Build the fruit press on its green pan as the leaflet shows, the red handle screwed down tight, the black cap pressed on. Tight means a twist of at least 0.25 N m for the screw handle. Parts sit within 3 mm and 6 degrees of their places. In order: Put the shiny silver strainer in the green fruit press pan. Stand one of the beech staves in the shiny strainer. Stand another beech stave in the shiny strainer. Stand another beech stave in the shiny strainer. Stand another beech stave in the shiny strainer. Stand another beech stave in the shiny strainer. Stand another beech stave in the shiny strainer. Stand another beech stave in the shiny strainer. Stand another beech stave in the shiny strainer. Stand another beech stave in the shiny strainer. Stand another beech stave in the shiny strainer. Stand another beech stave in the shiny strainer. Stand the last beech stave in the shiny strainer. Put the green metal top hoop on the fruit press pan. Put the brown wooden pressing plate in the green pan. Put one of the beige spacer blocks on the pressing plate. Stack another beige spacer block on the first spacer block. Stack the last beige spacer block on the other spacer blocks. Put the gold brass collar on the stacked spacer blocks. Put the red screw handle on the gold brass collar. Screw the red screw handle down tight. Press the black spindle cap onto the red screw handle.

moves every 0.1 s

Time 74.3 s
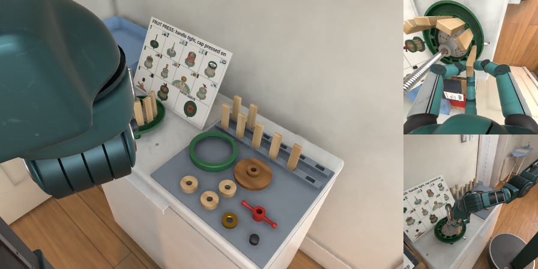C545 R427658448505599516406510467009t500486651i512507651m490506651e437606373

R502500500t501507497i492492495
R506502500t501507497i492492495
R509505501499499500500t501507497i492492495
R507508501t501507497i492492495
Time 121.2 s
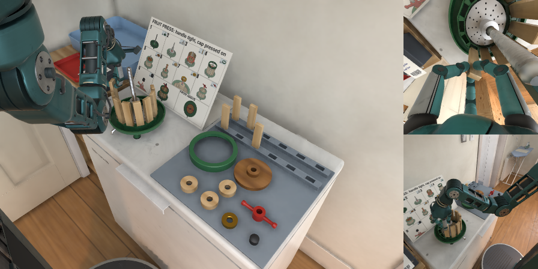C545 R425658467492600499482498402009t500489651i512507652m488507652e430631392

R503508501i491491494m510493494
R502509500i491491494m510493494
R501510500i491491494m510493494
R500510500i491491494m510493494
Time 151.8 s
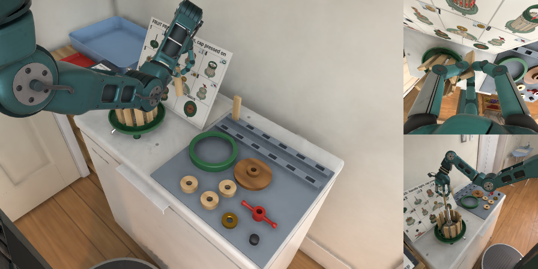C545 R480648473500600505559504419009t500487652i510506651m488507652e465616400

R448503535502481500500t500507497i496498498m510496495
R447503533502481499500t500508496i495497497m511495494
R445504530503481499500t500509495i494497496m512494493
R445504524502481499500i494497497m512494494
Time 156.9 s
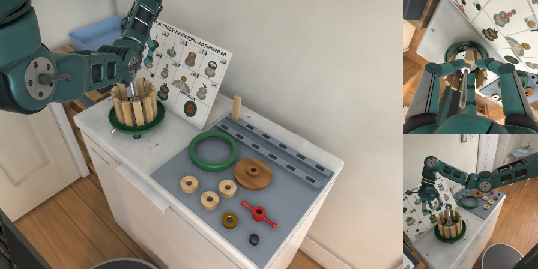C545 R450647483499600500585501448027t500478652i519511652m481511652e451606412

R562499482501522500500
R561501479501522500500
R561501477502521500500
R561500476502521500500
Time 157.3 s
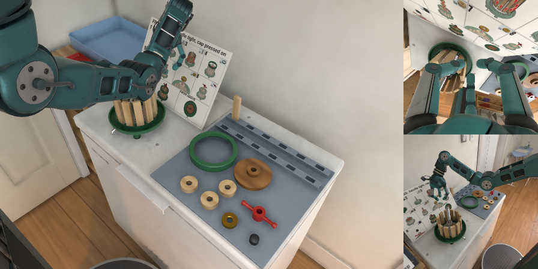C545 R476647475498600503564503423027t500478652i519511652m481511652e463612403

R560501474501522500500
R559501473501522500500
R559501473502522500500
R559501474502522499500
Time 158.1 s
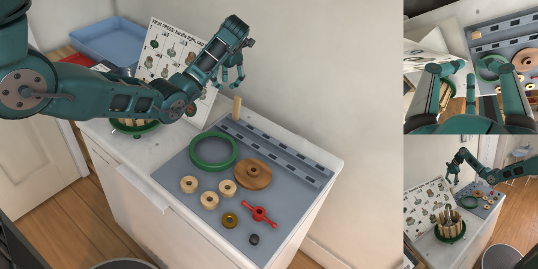C545 R525649456502600508504508400027t500478652i519511652m481511652e482615389

R531519508501517498500
R523525515500516497500
R513525513500510497500
R505520508500505498500
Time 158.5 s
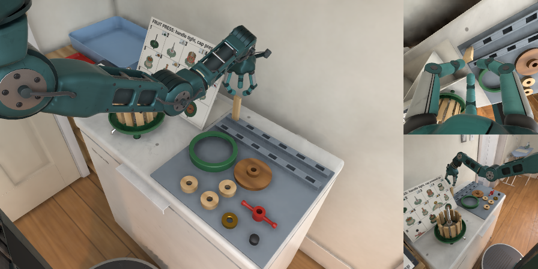C545 R536659460506600507483508402027t500478652i519511652m481511652e484610391

R501513504
R500506502501501499500
R500502501
hold
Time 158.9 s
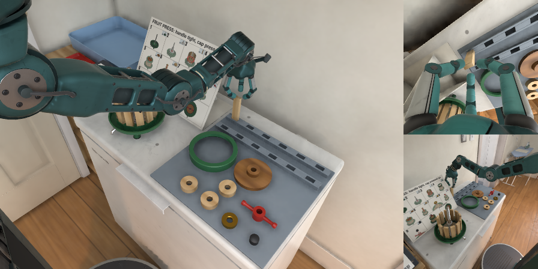C545 R537662461507599508481509402027t500478652i519511652m481511652e484610391

hold
R499507501
R500514500
R500517500
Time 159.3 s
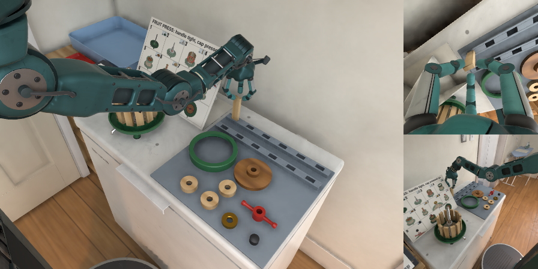C545 R536665461507599508481509402027t500478652i519511652m481511652e483610391

R500514500500501500500
R500508500
hold
hold
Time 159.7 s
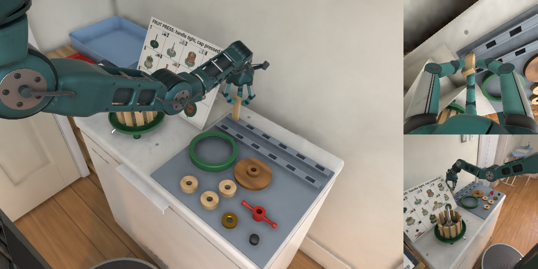C545 R536669461507599508480509402027t500478652i519511652m481511652e483610391

Rt500502500i499499500m502499500
Rt500507500i494496500m507496500
Rt500511500i491495500m510494500
Rt500501500i498499500m502499499
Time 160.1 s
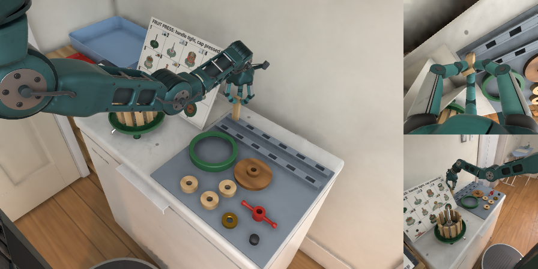C545 R536669461507599508480509402014t500485652i513508652m487508653e483610391

Rt500504498i494496497m507496496
Rt500507496i491495495m510494494
Rt500509496i491495495
Rt500506497i494497497m506496497
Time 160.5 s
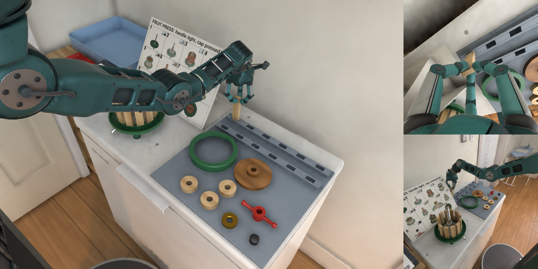C545 R536669461507599508480509402011t500485651i511506651m488507651e483610391

R500500500t500505498i497498498m504497498
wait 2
R500488500i496497498
R500477500
R498471498499498501500
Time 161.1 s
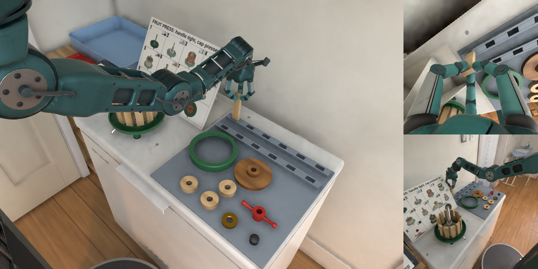C545 R537664461507599508480509402011t500485652i511507651m488507651e483610391

R494470495498496501500
R485468488497492502500
R474468483496487502500
R463471483495484503500t500506497i495496497m506495497
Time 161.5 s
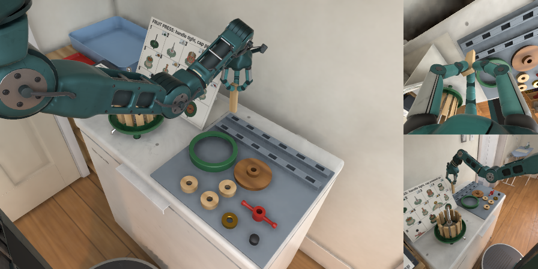C545 R531651456505600505492506401011t500485652i511507651m488507651e482613390

R455477489495483503500t500507496i494495496m507495496
R451485501496483502500i493495496m508494496
R449491514497483502500t500507497i494495497m507494496
R447498526498483502500i494495497m507494496
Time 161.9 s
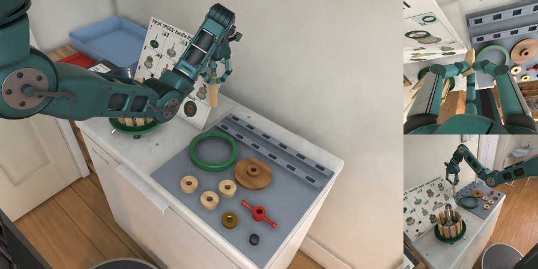C545 R511644456502600501516501401010t500486651i511506650m488507651e476617392

R447501533500484502500t500506498i496496498m506495497
R447503535501486502500t500504498i497497498m504496498
R448504535502486501500i497497498m504496498
R448505535502486500500i497497498m504496498
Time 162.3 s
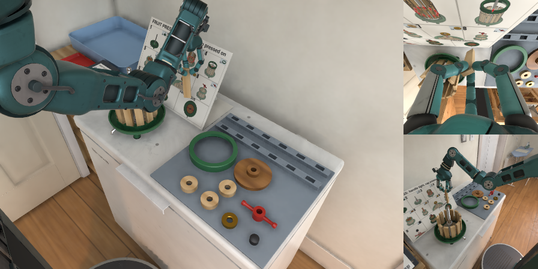C545 R488645470500600502537502407011t500486651i511506651m488507652e466615400

R448506534502487500500t500505498i497497498m504496497
R447506533502487501500i497496498m505495497
R446507530502487501500t500506497i496496497m506494496
R445506526502487500500t500507497i495495497m507494496
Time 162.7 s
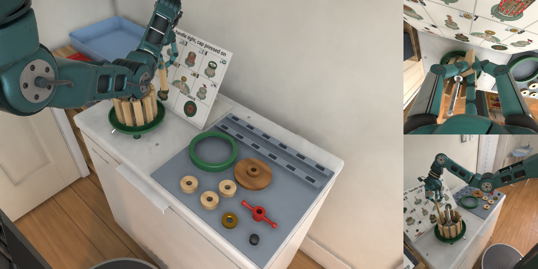C545 R465648484499600504555503416011t500486651i511506651m488507652e456611407

R447507520502487500500i494495497m507494496
R453507512501488501500i494495497m507493496
R461508503500490501500i494495497m507493496
R470507496499491500500t500505498i498497498m504495498
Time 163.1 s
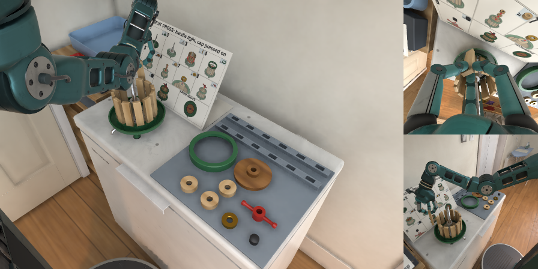C545 R445651489498600504568504427010t500486651i511506651m488507652e447609411

R478507491498493500500i498497498m503495498
R486507488498495500500i498497498m504495498
R491507486498496501500i498496498m504495497
R495506486498497501500i498496498m504495497
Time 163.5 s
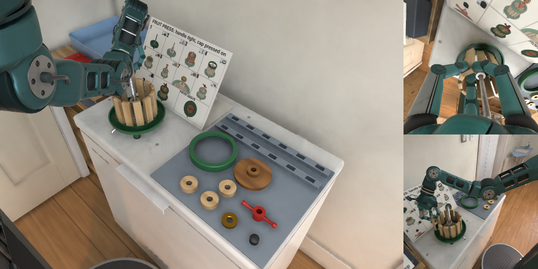C545 R438654484498600501574502433011t500486652i511506651m488507652e443613408

R499505488498498500500i498496498m504495497
R501504491i498496498m504495497
R501502496i498496499m504495498
R500501498i498496499m504495498
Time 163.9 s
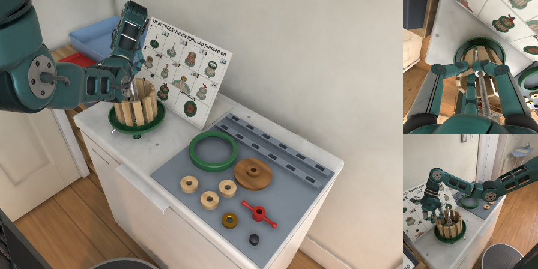C545 R438656481498600500576501435011t500486652i511506651m488507652e443616406

Ri498496499m504495498
Ri498496498m504495497
Ri498496498m504495497
Rt500505497i498496498m504495497
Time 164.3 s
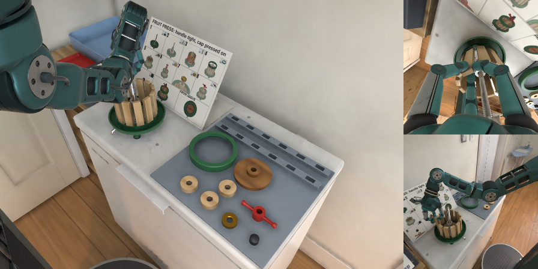C545 R437656480498600500576501435011t500486652i511506651m488507652e443616406

Ri498496498m503495497
R500502499i498496498m503495497
R500507498i498496499m503495498
R500510498i498497499m503495498
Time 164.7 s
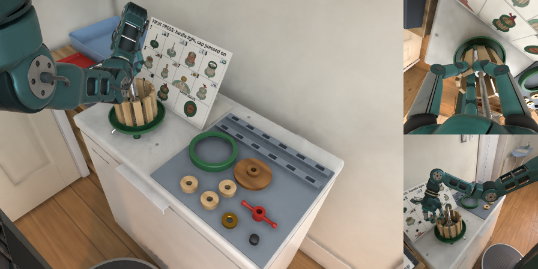C545 R437657480498600499576501435011t500486651i511506651m487507651e443617406

R499511499i498497498m503495498
R498509501i498496498m504495498
R495507503i498497498m504495498
R495506503i498497499m504495498
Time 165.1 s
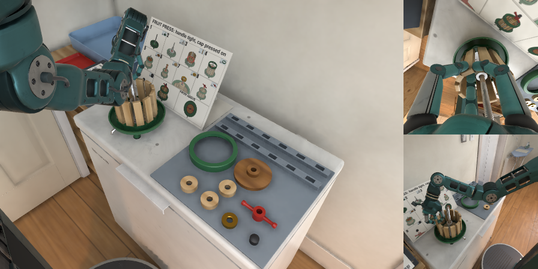C545 R436661480498600499576501435011t500486651i511506650m487507652e442618405

R497507502i498497499m503495498
R499507500i498497499m503495498
R500505500i498497499m503494498
R500503500i498497499m503494498
